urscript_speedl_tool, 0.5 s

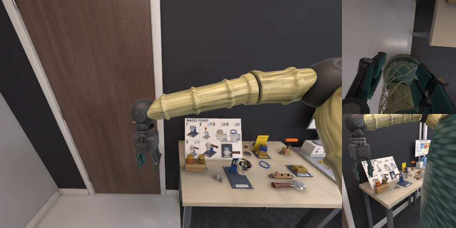R -90 391 364, 0 100 -1, 97 0 -23, 54. Base. Camera 1482, 0 42 91, 100 0 0

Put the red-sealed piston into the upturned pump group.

speedl(in_tool([0.206, 0.116, 0.064, 0.00, 0.00, 0.00]), a=5)
rq_move(132)
set_base([0.000, 0.000, 0.000])
